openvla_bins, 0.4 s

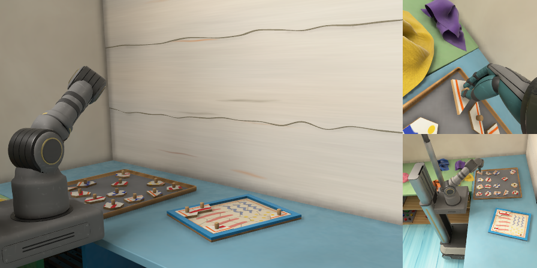R -562 169 1644, 4 99 16, -80 -7 59, 6, tips 12 31 105, 17 48 106, 4 49 107. Base. Camera 1228, -3 -99 -16

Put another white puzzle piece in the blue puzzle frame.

128 124 127 128 128 128 0 128 128 128 128 128 128 128 128 128 128 128 128
